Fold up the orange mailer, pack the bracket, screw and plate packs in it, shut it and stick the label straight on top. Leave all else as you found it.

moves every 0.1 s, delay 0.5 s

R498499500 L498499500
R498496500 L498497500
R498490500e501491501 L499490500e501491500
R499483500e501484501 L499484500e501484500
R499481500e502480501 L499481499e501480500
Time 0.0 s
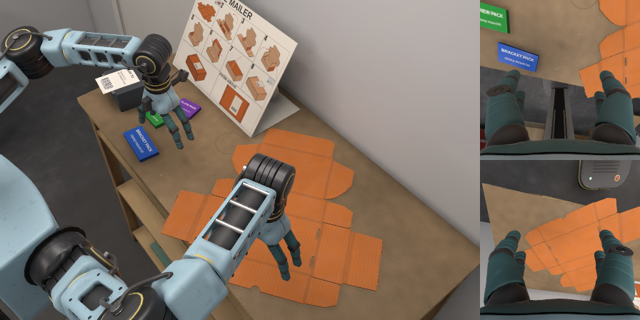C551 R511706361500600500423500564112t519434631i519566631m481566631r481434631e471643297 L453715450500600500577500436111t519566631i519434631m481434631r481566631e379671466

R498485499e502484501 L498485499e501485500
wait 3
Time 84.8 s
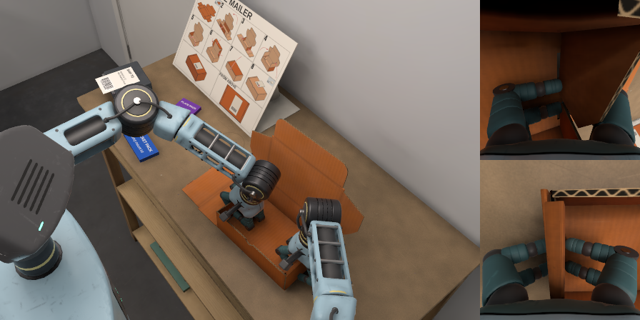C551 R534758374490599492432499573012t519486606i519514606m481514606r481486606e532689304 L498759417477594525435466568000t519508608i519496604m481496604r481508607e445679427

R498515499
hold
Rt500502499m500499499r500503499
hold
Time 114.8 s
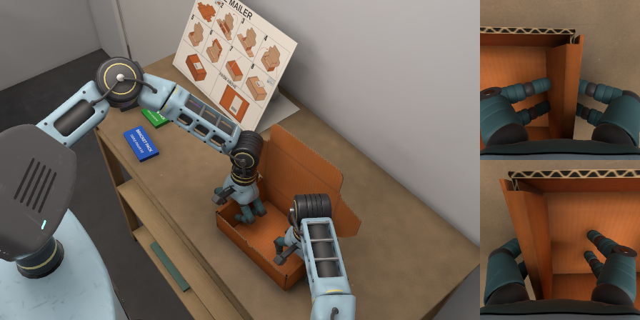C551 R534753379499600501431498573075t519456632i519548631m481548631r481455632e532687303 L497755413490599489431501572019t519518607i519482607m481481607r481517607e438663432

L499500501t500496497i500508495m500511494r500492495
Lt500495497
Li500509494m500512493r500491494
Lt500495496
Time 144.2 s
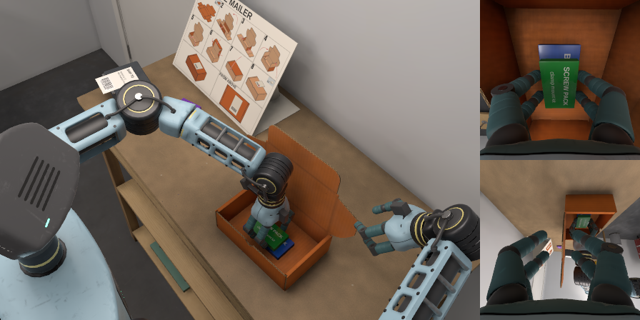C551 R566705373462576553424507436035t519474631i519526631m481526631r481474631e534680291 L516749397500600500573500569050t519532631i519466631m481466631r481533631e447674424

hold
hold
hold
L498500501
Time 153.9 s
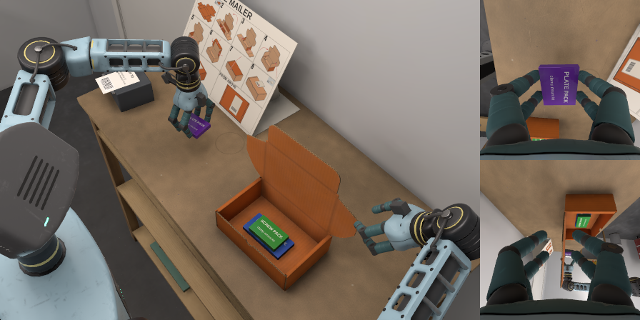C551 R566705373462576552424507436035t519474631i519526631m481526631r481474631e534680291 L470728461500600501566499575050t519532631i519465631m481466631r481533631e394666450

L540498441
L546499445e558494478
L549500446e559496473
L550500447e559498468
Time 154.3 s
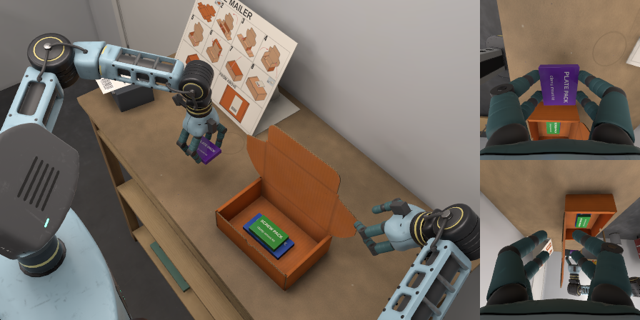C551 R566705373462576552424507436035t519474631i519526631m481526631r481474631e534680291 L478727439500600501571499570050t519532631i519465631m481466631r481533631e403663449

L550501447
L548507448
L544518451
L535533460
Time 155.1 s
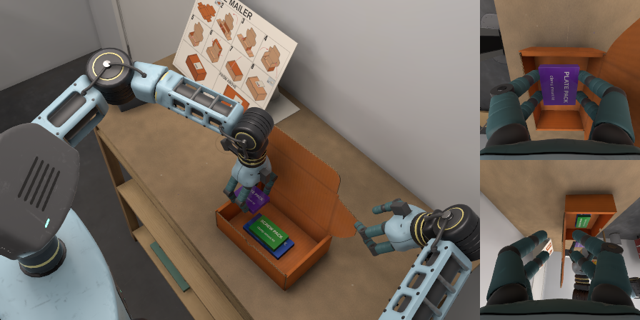C551 R566705373463576553424507436035t519474631i519526631m481526631r481474631e534680291 L509729404499600500572500569050t519532631i519465631m481466631r481533631e438663431

Lt500501500i500499500m500499500r500501500
Lt500503500i500497500m500497500r500503500
Lt500505500i500495500m500495500r500505500
Lt500511500i500491500m500491500r500510500
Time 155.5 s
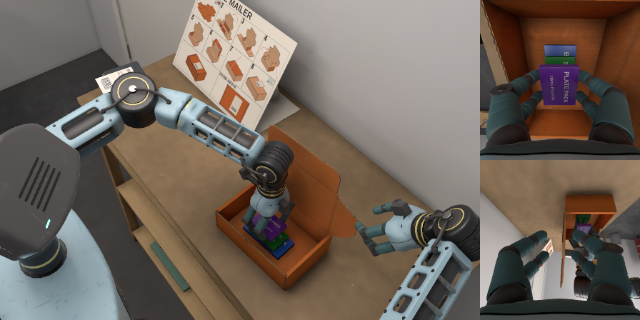C551 R566705373462576553424507436035t519474631i519526631m481526631r481474631e534680291 L516743397499600500572500569050t519532631i519465631m481466631r481533631e446670424

Lt500508500i500495500m500494500r500508500
hold
hold
hold
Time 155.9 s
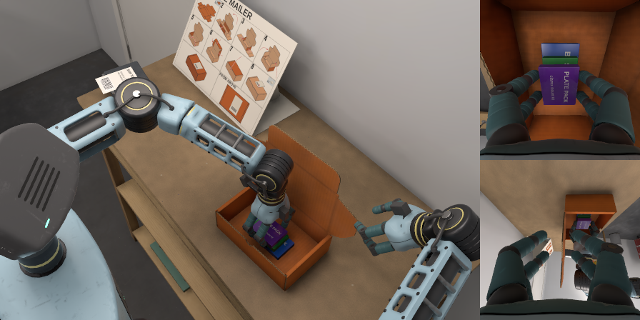C551 R566705373462576553424507436035t519474631i519526631m481526631r481474631e534680291 L516746397500600500572500569057t519535631i519462631m481463631r481536631e447672424

hold
L498500501
L498500502
hold
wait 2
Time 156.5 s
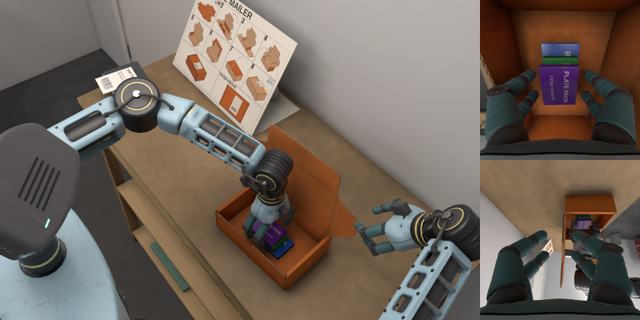C551 R566705373462576553424507436035t519474631i519526631m481526631r481474631e534680291 L516746397500600500572500569070t519543631i519457631m481457631r481543631e447672424

L498478501
L496458503
L487447512
L476451523
L465466534
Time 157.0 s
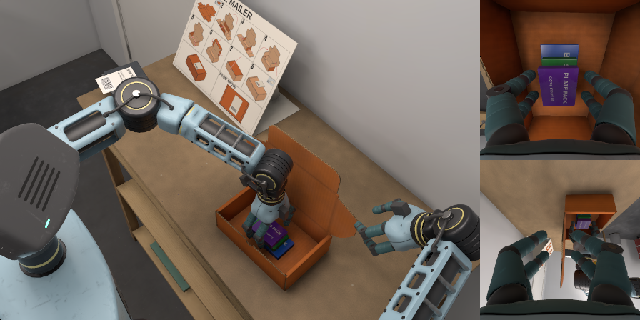C551 R566705373462576553424507436035t519474631i519526631m481526631r481474631e534680291 L516746397500600500572500569070t519543631i519457631m481457631r481543631e447672424

L458481542
L454492545e453492534
L452497547e452495531
L451499547
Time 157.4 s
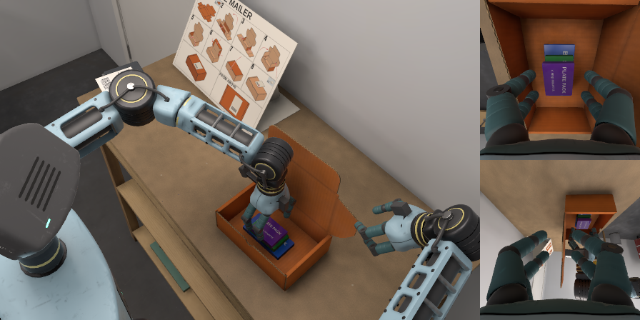C551 R566705373462576553424507436035t519474631i519526631m481526631r481474631e534680291 L514734399500600500572500569070t519543631i519457631m481457631r481543631e442665428

L451499546t500494500i500505500m500506500r500495500
L457495542501500502500t500488500i500511500m500512500r500489500
L468487535503500502500t500488500i500511500r500489500
L488471521506500503500t500489500i500512500m500512500r500488500
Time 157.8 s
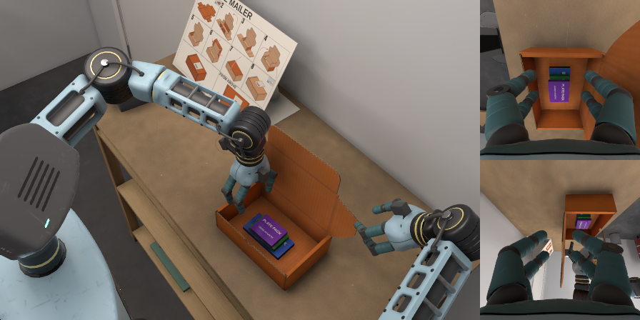C551 R566705373462576553424507436035t519474631i519526631m481526631r481474631e534680291 L501727412501600500572499569070t519543631i519457631m481457631r481543631e427661439

L508456508509501504500t500495500i500505500m500505500r500495500
L522446499511501505500t500496500i500506500m500505500r500494500
L528441495512501505500t500497500i500505499m500504499r500495499
L528441494513500505500t500494499i500510498m500510498r500490498e538471467
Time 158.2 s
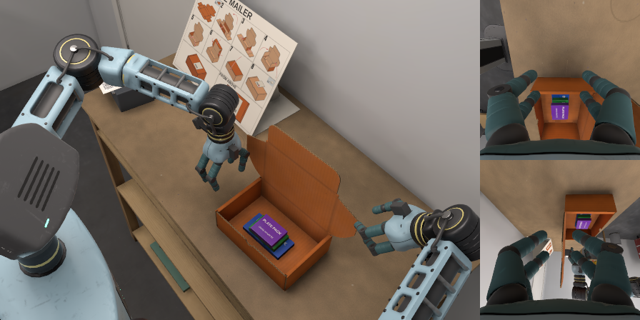C551 R566704373462576553424507436035t519474631i519526631m481526631r481474631e534680291 L485725428500600501572499569051t519533631i519465632m481466631r481535632e411661446

L529445497512500504500t500498499i500504499m500504499r500496499
L534464511509500503500t500501500i500499500m500499500r500501500
L537485524
L528499524
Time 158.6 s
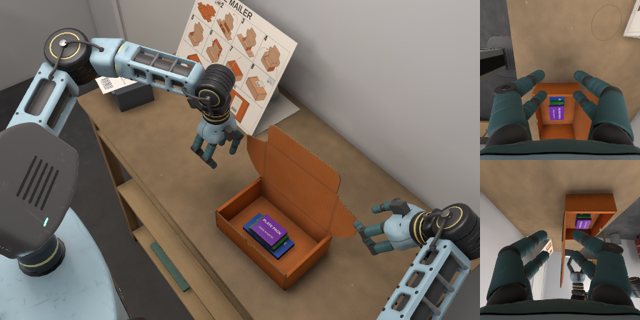C551 R566705373463576552424507436035t519474631i519526631m481526631r481474631e534680291 L489712431496599510573496568039t519527631i519472632m481472631r481529632e417654441

L515503516
hold
hold
hold
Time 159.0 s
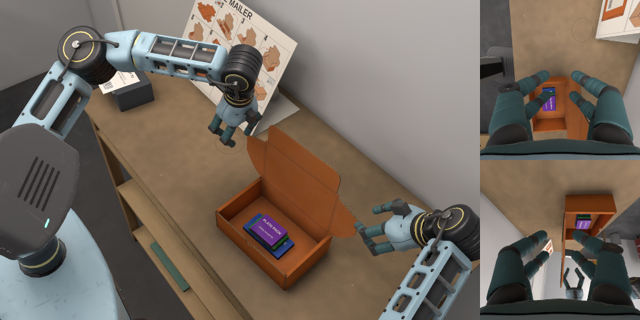C551 R566704373463576553424507436035t519474631i519526631m481526631r481474631e534680291 L499696432491597522574492567032t519525631i519476631m481476630r481524631e430649431

hold
hold
hold
L499501500
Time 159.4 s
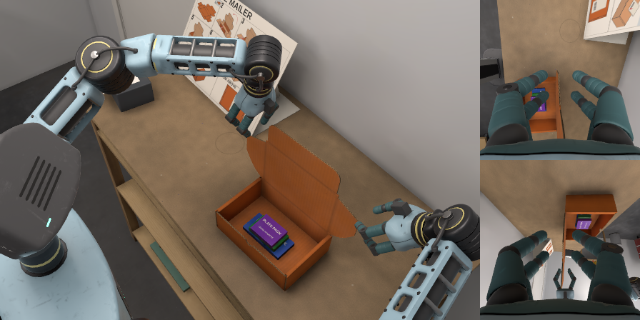C551 R566705373463576553424507436035t519474631i519526631m481526631r481474631e534680291 L505696437491597523574491567035t519526631i519474631m481474631r481526631e433650429

L499501500
hold
hold
hold
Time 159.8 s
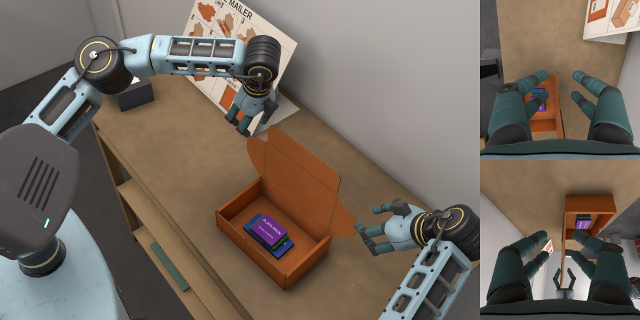C551 R566705373462576553424507436035t519474631i519526631m481526631r481474631e534680291 L505696437491597523574491567035t519526631i519474631m481474631r481526631e433650429

hold
Re500495503
R498500500e500494501 L498500500e501496501
Re500493500 Le501494502
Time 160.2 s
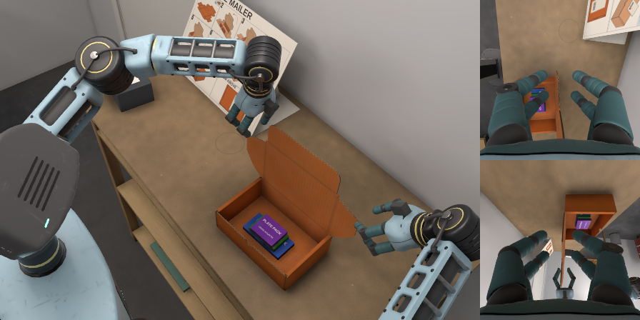C551 R566705373462576553424507436035t519474631i519526631m481526631r481474631e534680291 L506697437491597523574491567035t519526631i519474631m481474631r481526631e434650429

Re500492500 Le501491503
Re500490500 Le501490503
Re500488500 Le501488504
Re500487500 Le502487504
Re500486500 Le502486504
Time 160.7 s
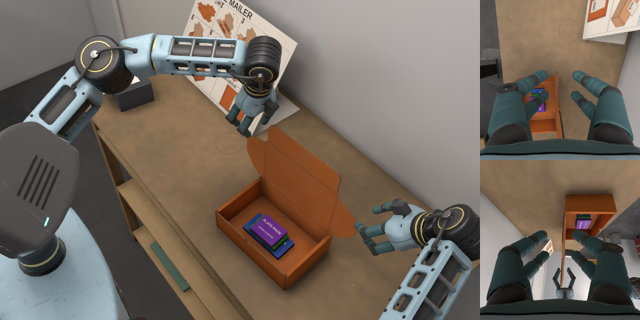C551 R566705373462576553424506436035t519474631i519526631m481526631r481474631e534679290 L506697437491597523574491567035t519526631i519474631m481474631r481526631e434649429

Re499485500 Le502485504
Re499484501 Le502484504
Re499483501 Le503484504
Re499483502 Le503484503
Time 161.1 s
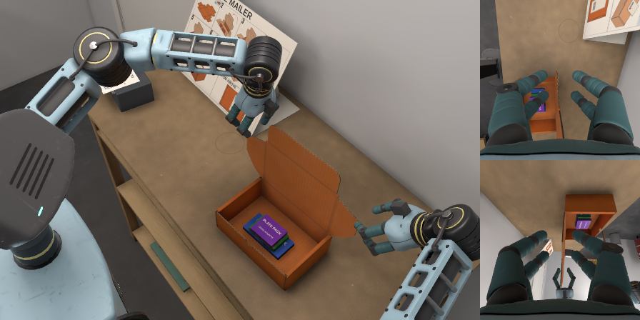C551 R566705373462576553424507436035t519474631i519526631m481526631r481474631e534675289 L505697437491597523574491567035t519526631i519474631m481474631r481526631e433645431

Re499484502 Le503485503
Re499485503 Le503486502
Re499486503 Le503487502
Re499487504 Le503489501
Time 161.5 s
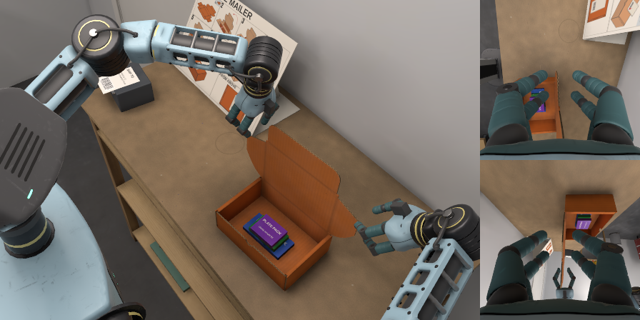C551 R566705373462576553424507436035t519474631i519526631m481526631r481474631e534670289 L506697437491597523574491567035t519526631i519474631m481474631r481526631e434639432

R498498500e499489504 Le503491501
Re499491503 L498499500
hold
Re500496504 Le502497500
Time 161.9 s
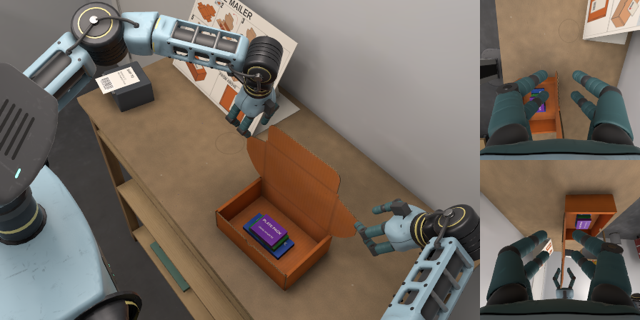C551 R566705373462576552424506436035t519474631i519526631m481526631r481474631e533664288 L505697437491597523574491567035t519526631i519474631m481474631r481526631e434634433

hold
hold
hold
hold
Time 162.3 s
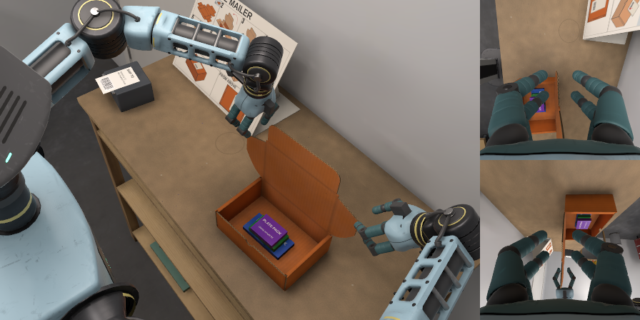C551 R566705373462576553424507436035t519474631i519526631m481526631r481474631e533661289 L505697437491597523574491567035t519526631i519474631m481474631r481526631e435631434

R492509507t500501500i500499500m500499500r500501500 L497509501i500501500r500499500
R486520513t500506499i500491498m500491498r500509498 L495520503500500499500t500494498i500509498m500509498r500491498
R482527518t500505500i500495500m500495500r500505500 L494526504t500496500i500504500m500504500r500496500
R481529519501501499500t500502500i500498500m500498500r500502500 L494526505t500496501i500504501m500503501r500496501
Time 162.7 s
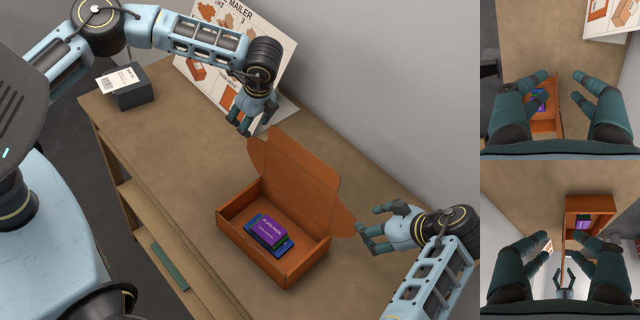C551 R566705373462576552424507436035t519474631i519526631m481526631r481474631e533661289 L505697437491597523574491567035t519526631i519474631m481474631r481526631e435630434

R482527518t500509497i500486496m500486496r500514496 L494524504t500499500i500503500m500503500r500496500
R484523514t500501500i500499500m500499500r500501500 L494522503t500488496i500519493m500519493r500481493
R489514509t500507498i500489497m500489497r500511497 L496515502t500496499i500506499m500506499r500494499
R493507505500500500500t500497502i500506502m500505502r500494502 Lt500491498i500513496m500512496r500488496
L498502500t500506503i500490504m500491504r500510504
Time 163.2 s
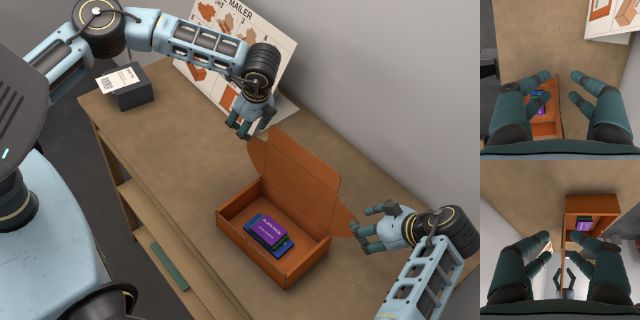C551 R562711377462576552424506436026t519479631i519521631m481521630r481479631e532664290 L505703438492597523574491567026t519522630i519479630m481479630r481521630e434633435

Rt500502501i500499502m500500502r500501502 Lt500500502i500498503m500498503r500502503
Rt500504500i500497501r500503501 Lt500499502i500498503m500498503r500501503
Rt500505500i500495500r500505500 Lm500502501
Rt500504500i500495500m500495500r500505500 Lt500495500i500504500m500504500r500496500
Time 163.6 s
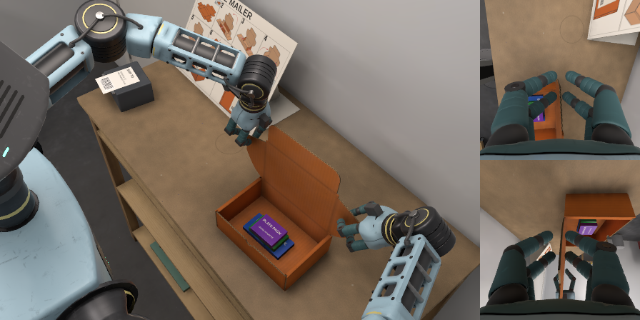C551 R558718382463576553423508436013t519484629i519513629m481514629r481487629e532667292 L503710439492597523574490567009t519515629i519489628m481489628r481511628e434636436

Rt500504500i500495500m500495500r500505500 Lt500495500i500505500m500504500r500495500
Rt500505500i500495500m500495500r500505500 Lt500495500i500505500m500504500r500495500
Rt500505500i500495500m500495500r500505500 Lt500495500i500505500m500504500r500495500
Rt500505500i500495500m500495500r500505500 Lt500495500i500504500m500504500r500501500
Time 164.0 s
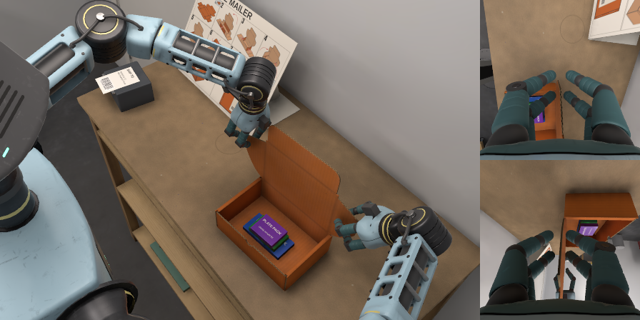C551 R558719382463576553423507436012t519485631i519514631m481514631r481486631e531667292 L503710439492597523574490567009t519513631i519488631m481487631r481512631e434636436

Rt500505500i500499500m500499500r500505500 Lt500497499i500504498m500504498r500495498
Rt500508496i500486493m500487493r500513493 Lt500497498i500506497m500506497r500492497
Rt500516490i500473483m500473483r500525483 Lt500498498i500504497m500504498r500494497
Rt500522485i500464473m500464474r500533474 Li500504498r500495498
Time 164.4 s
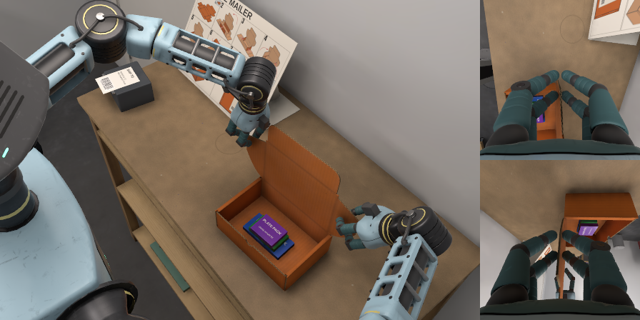C551 R558719382463576553423507436003t519490631i519510631m481510631r481491631e531667292 L503710439492597523574490567000t519508631i519493631m481491631r481508631e434636436

Rt500521486i500465474m500466475 Lt500498499
Ri500466475m500467476r500532476
Rt500520487
hold
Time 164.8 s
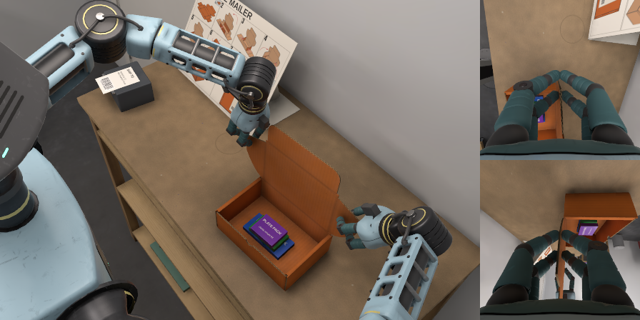C551 R558719382463576553423507436000t519494631i519508631m481508631r481494631e531667292 L503710439492597523574490567000t519507631i519494631m481492631r481507631e434636436

hold
L498498500
R499498500
hold
L498499499
Lt500499499i500503498
hold
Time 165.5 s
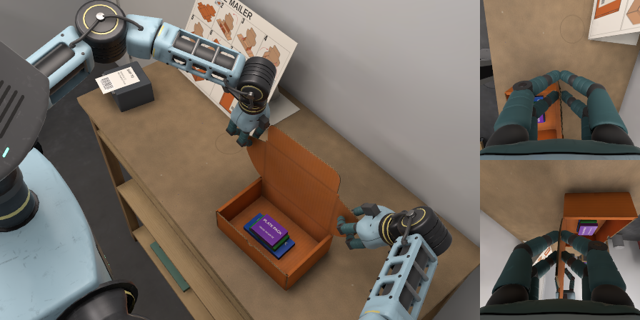C551 R558719382463576553423507436000t519494630i519507630m481507630r481494630e531667292 L503710439492597523574490567000t519507631i519494631m481492631r481507631e434636436

hold
R497499498499506500500 L496499497499493501500i500503499
R494499496499513501500 L493499494499486501500t500498499
R491499494499519502500 L491499491498478502500
R489499493499523502500 L490499488497473502500i500504499
R487499493498526504500 L490499486495469503500
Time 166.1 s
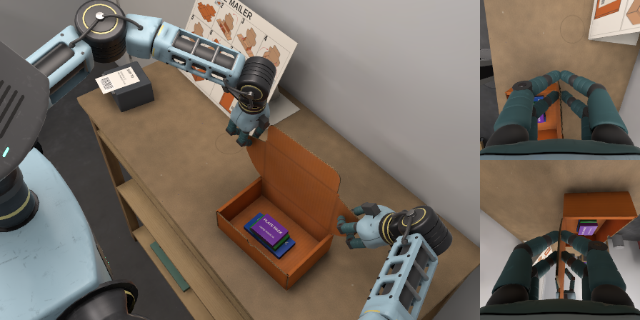C551 R558719382463576553423507436000t519494630i519507630m481507630r481494630e531667292 L503710439492597523574490567000t519507630i519494630m481492631r481507631e434636436

R486499494497527506500 L491500485493467504500
R485498496498526507500 L492500485491465504500
R485499498498526508500 L494500484489465503500
R485499498500525509500i500468476 L495500483488464501500
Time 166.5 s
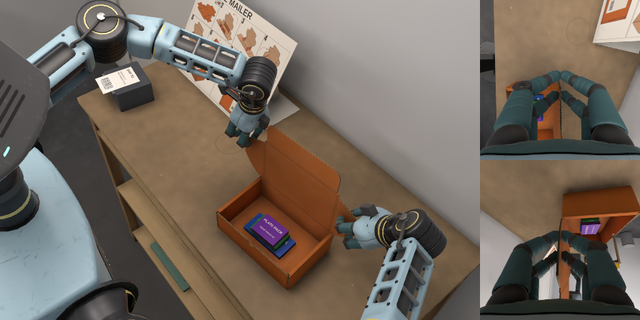C551 R556719381470576557415506448000t519494630i519506630m481507630r481494630e531667284 L501710437487597520561492579000t519507630i519494630m481492631r481507631e435636436

R484500498502524509500 L494501482488464499500
R483500499505524509500 L494501481487464497500
R482501500506523509500 L495501480487464495500r500493497e480503515
R483501501508523509500 L497502480487464492500
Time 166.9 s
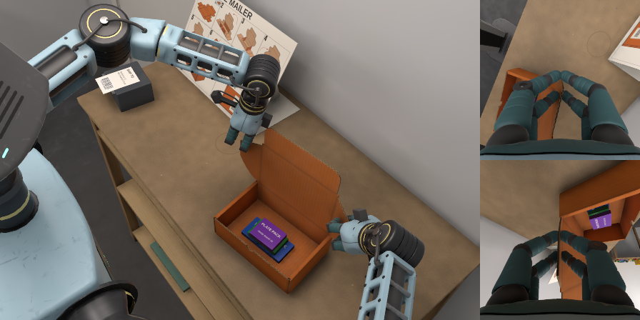C551 R552719379486577563402498480000t519493630i519506630m481507630r481494630e530665275 L499710431478597502522503597000t519507630i519494630m481492631r481509632e436639435

R483502501509523508500 L498503480488465490500
R483503502511523507500t500520489m500466475 L499504479489465488500
R481504502513523505500 L499506478490466486500t500494498i500509496m500509496r500484494
R481505503515521503500 L500509479492468483500t500485493i500522487m500522487r500470484
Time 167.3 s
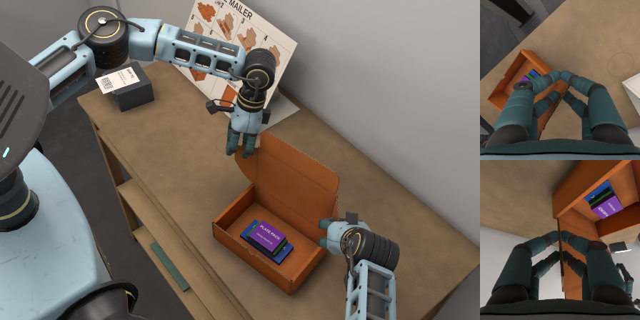C551 R549719379495574567401490504000t519494629i519506630m481507631r481495630e529664269 L498710426482597483486515598000t519507630i519494630m481492631r481510632e431641439

R482506504516519501500 L501511479495472482500t499478487i500532476m500533476r500459472
R485506504515514499500 L501512482497479484500
R486506506513508497500t500517491i500465475e481536493 L500512486499487486500i500533476
R486504507512504495500e468552492 L498509490501492488500r500464475
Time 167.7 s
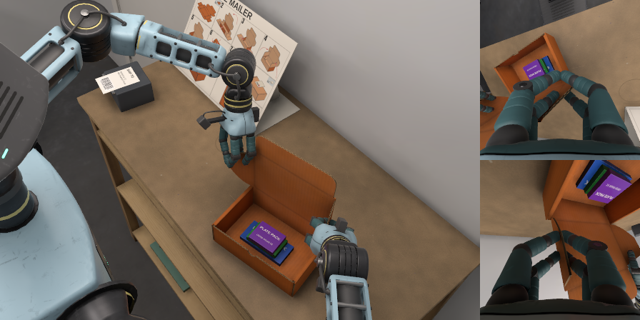C551 R544720379509568573406480529000t519494629i519507631m481507631r481495630e527665264 L497711419504595468451530582000t519507630i519494631m481492631r481513633e420641446

R489505502511503493500i500464473m500466474r500532478e450567490 L495510490504495488500r500465476
R492508495511503491500e433573490 L492512487506499488500e493502502
R495512490511503490500e427565492 L491515482507502488500t499483489i500533475e484539507
R497514490510502489500e432551496 L492516482508504488500t500485491e475577506
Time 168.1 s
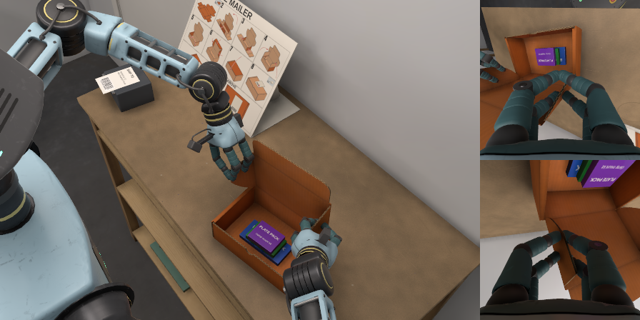C551 R540721379524555580415473545000t519495628i519508631m481507631r481494629e522674261 L498714413530590470435543563000t520504629i519494630m481494630r481508630e410640449

R497514491510501488500e442536500 L493516490509502488500t500486491e466598499
R496513493510501488500e453525502 L493516498510500488500e467586491
R495514494509500488500e464517502 L492518501512500488500e472563488
R496516493509498486500e475510501 L491521501515503489500e478543488
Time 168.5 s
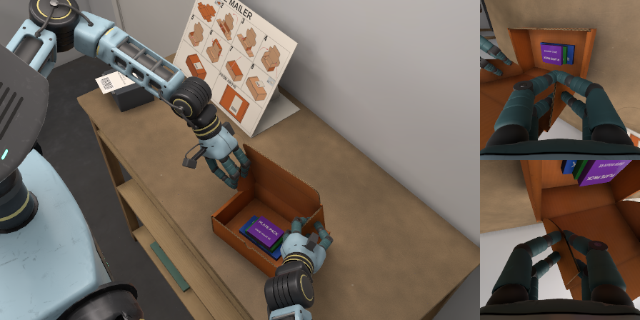C551 R536722380530543585414473544000t519495628i519508631m481507631r481494629e505696258 L497717410544587478436547561000t519500627i519494631m481494630r481508630e406642450

R497516493508497485500 L492520499515504490500e483529490
Ri500464472m500465473r500530479 L495515499e489519493
Le495510496
R500503499501500498500 L499505500502502499500
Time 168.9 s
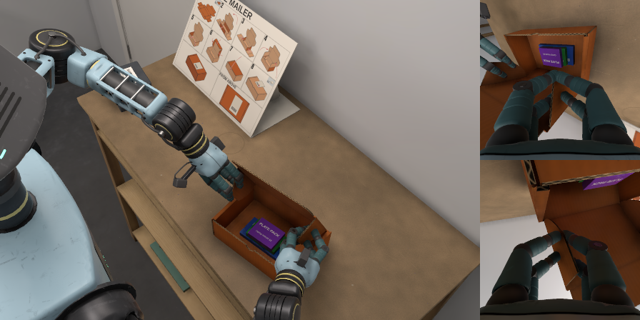C551 R536726378536528589412479542000t519495628i519508631m481507631r481495629e488706257 L494721406554583486443548567000t519500626i519492632m481493630r481507630e396669449

hold
hold
hold
Rt500515492i500466474m500466474r500528481 Lr500468478
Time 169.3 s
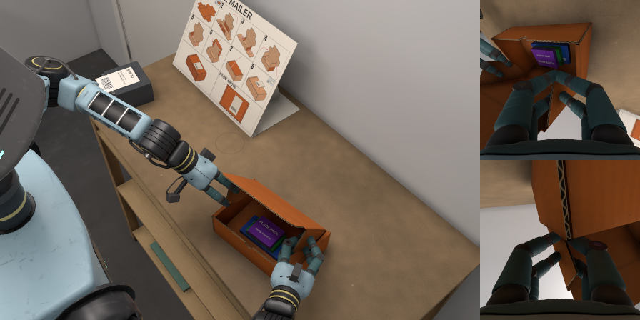C551 R535730376537515592408489538000t519495629i519507631m481508631r481495629e484707257 L492726406562578496450543575000t519500626i519492632m481492630r481505629e392677446

Rt500511496i500470480m500471480r500523487 Lt500491495i500529480m500527483r500475484
Rt500509497i500474483m500474483r500519490 Lt500505501i500510492m500509494r500493495
Rt500507498i500476485m500477485r500517492 Lt500517504i500493499m500493500r500510501
Rt500507498i500478487m500478487r500515493 Lt500518504i500489499m500489500r500514502
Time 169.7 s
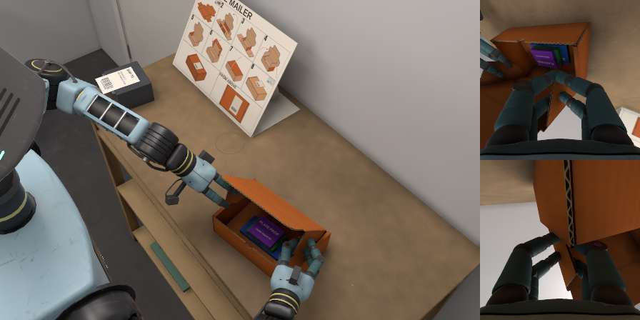C551 R535730376537514592408489539000t519495629i519507631m481508631r481495629e484707257 L492726406562578496451543576000t519500626i519492632m481492630r481505629e392677446

Rt500506498i500480488m500480488r500514493 Li500487501m500489501r500516503
Rm500481489r500513494 Li500492501m500493501r500512502
Rt500505498i500481489 Li500497501m500498501r500505501
Ri500482489m500481489r500512495 Lr500499500
Rm500482489r500511495
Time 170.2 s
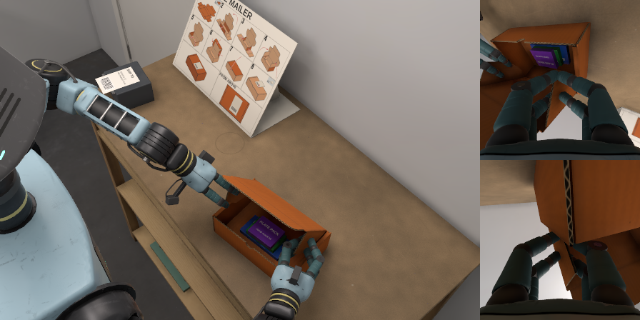C551 R535730376537514592408489539000t519494630i519507631m481508631r481494630e484707257 L492727406562578496451543576003t519510629i519490630m481489630r481509629e392677446

Ri500483490m500482490 L498498499t500504500i500497500m500496500r500501500
L489487492501498501500e495510495
Rt500505499r500511496 L478472484503496502500i500497500r500503500e490521490
L474466487507503502500t500513501i500486500m500487500r500514500e487515492
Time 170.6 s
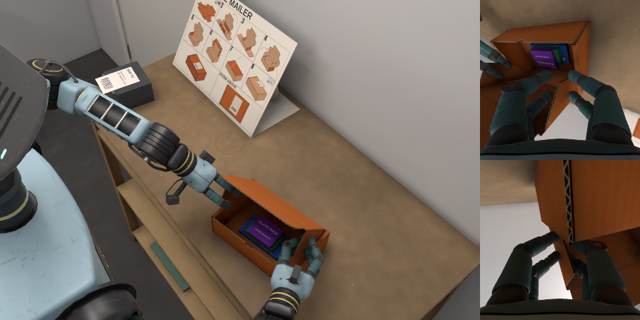C551 R535730376537514592408490539000t519493630i519507631m481508631r481494630e484707257 L492727406562578496451543576022t519519631i519480631m481480631r481522631e392677446

Rr500510496 L476469498513515502500t500514501i500485500m500486500r500515500
L481476508517526502500t500511500
L484480514520532502500
L485481516521535502500
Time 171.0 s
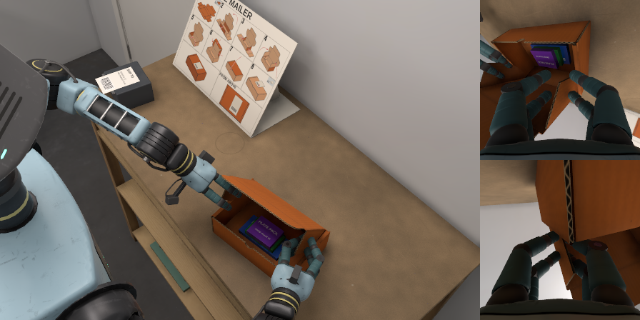C551 R535730376537514592408490539000t518493630i519507631m481508631r481494630e484707257 L491725405562579497450542576028t519523631i519478631m481478631r481522631e390679445

L485481516521536502500
L485481516521537502500
Ri500485492 L486482516520537502500
L486482516520537502500
